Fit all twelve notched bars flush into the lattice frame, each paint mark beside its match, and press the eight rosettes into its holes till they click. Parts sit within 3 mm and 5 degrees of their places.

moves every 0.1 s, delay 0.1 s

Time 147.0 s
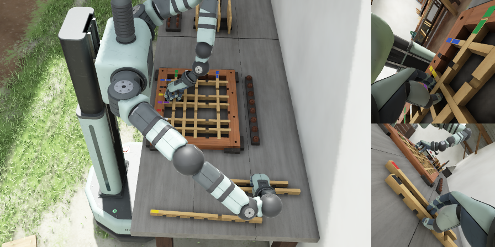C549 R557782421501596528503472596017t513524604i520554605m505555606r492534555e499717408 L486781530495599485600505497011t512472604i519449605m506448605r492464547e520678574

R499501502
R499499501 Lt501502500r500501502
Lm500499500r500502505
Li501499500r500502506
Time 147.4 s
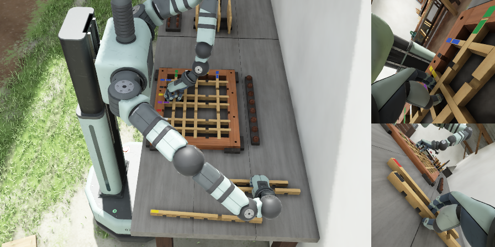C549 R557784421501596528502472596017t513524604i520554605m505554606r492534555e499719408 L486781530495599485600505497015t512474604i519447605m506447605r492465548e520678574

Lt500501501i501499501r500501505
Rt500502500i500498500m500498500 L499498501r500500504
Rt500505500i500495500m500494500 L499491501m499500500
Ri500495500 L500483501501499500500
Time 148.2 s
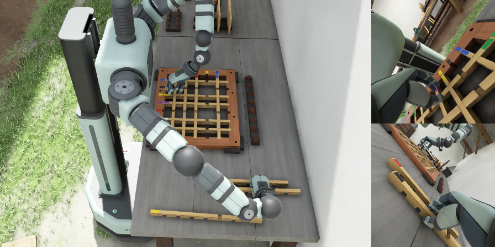C549 R557784421501596528503472596008t513529604i520550605m505549605r492534554e499719408 L489768534497599486599505512017t512475605i520446606m505446605r492466555e512669587

Rt503526487i498487495m499488494 L525486538502465500500
R499497502t503527486i497486494m499487493r500500498 L526490539502464500500
R498490501499500500500r500500498 L526491538502464500500
R498482501497500500500t503525487r500500498 L526491537502464500500
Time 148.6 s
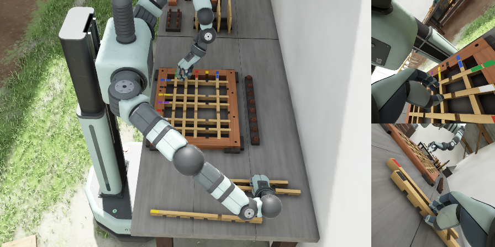C549 R557783421501596528503472596006t513531603i519550605m504549604r492534552e499719408 L499764548503599488584504554017t512475605i520446606m505446605r492466555e500670609

R499474502491500500500t502523488i499486494m500488494r500500498 L524491536502466500500
R499468504486500501500t502522490m500489495r500500498 L523492534502469501500
R496469512486500501500 L521492530501472501500e467519527
R491477522488500501500t501522490i498488495m500490495r500501498 L519493527501475501500
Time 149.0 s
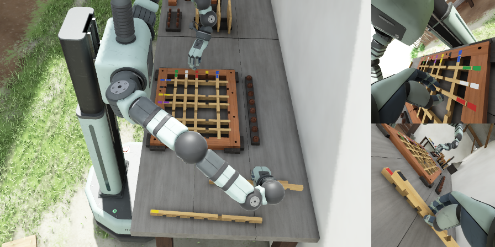C549 R557771423501599513502487599006t513530603i520549605m505549604r492534549e502698411 L510760564507600493545503589017t512475605i520446606m505446605r492466555e477677630

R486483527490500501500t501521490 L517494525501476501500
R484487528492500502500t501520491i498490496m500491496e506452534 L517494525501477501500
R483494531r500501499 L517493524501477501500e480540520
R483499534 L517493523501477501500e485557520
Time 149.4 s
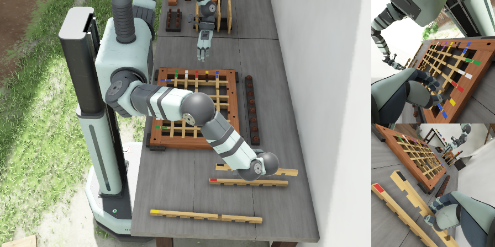C549 R552765435499600502503498600007t513530603i519549605m505549605r492535548e505677425 L518758575507600496512503599017t512475605i520446606m505446605r492466555e467688638

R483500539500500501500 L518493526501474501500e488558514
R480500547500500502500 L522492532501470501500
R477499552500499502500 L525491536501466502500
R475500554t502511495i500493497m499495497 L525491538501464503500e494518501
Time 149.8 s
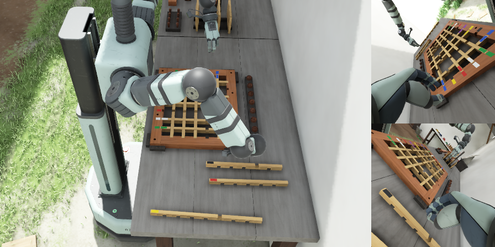C549 R545766451497600502503498600000t513540600i518545603m505544603r492536547e506670435 L526755586506600498475503597017t512475605i520446606m505446605r492466555e463707641

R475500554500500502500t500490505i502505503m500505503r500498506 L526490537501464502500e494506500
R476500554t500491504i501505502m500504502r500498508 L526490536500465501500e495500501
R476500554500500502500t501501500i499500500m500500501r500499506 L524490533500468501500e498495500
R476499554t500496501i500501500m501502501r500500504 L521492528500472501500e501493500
